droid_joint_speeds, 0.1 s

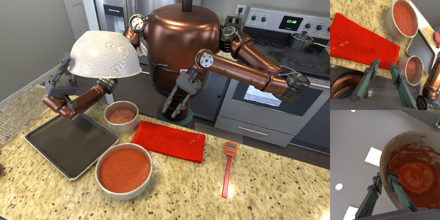R joints 35 24 -1 78 -13 71 57, 603 -248 410, -1 58 81, -76 52 -38, 18. L joints 67 59 -50 133 -112 78 93, 447 54 136, 43 -36 -83, 2 -91 41, 37. Torso joints 424. Camera 1029 175 712, -70 -18 -70, -28 96 4

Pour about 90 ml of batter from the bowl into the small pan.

[-0.02, 0.08, -0.09, 0.02, 0.02, -0.02, 0.20, 1.00, 0.00, 0.00, 0.00, 0.00, 0.00, 0.00, 0.00, 0.73, 0.000]
